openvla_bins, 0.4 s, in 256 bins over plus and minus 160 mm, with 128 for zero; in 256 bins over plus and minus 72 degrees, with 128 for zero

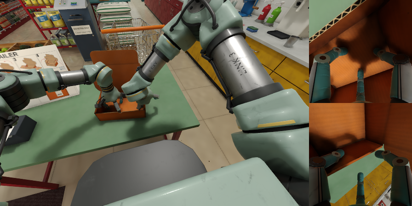R -41 -29 634, 11 8 99, 50 -86 1, 81, tips 0 -53 147, 41 24 146, -39 22 146. L -224 24 669, 1 63 77, -100 8 -5, 73, tips 0 44 146, 38 -21 146, -39 -22 146. Base. Camera 548, 0 -64 -77

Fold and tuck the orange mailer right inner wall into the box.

130 130 129 128 128 133 153 128 129 128 128 128 128 128 128 128 128 128 128 128 128 128 141 128 128 128 128 127 128 128 128 128 128 128 128
